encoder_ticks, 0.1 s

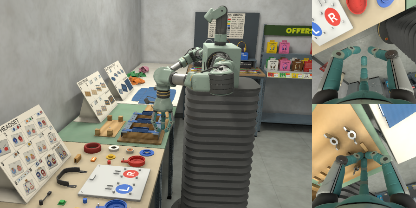R joints 50 82 -82 97 -120 70 -20, 343 -527 11, 0 0 -100, -95 -32 0, 6, tips 0 -10 147, 10 6 147, -10 6 146. L joints 106 87 -111 130 -125 103 -79, 315 410 188, 0 0 -100, 0 -100 0, 21, tips 0 19 146, 16 -9 147, -16 -9 147. Torso joints 431. Base. Camera 276 1729 702, 5 -96 -29, -100 -6 1
2614,2977,1117,3156,683,2839,1826,6,0,-10,147,10,6,147,-10,6,146,3251,3032,789,3531,627,3224,1154,21,0,19,146,16,-9,147,-16,-9,147,431,0,0,2048

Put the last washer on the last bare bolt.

2613,2976,1116,3155,684,2838,1825,0,0,-5,147,6,3,147,-6,4,146,3251,3032,789,3531,627,3225,1155,21,0,19,147,16,-9,147,-16,-9,147,431,0,0,2048
